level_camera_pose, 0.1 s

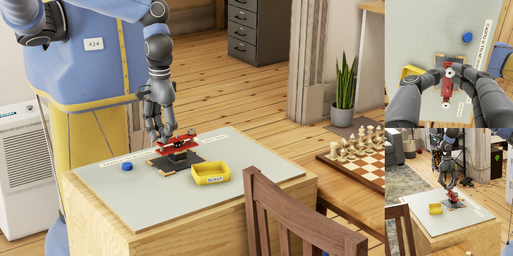R -101 773 1690, -1 100 0, -57 0 82, 11, tips 0 -18 177, 15 15 178, -15 16 178. Camera 894, -1 41 91, 100 1 0
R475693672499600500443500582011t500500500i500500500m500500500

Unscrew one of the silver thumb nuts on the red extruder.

R475693673500600499414500550000t500508497i500493497m500496499
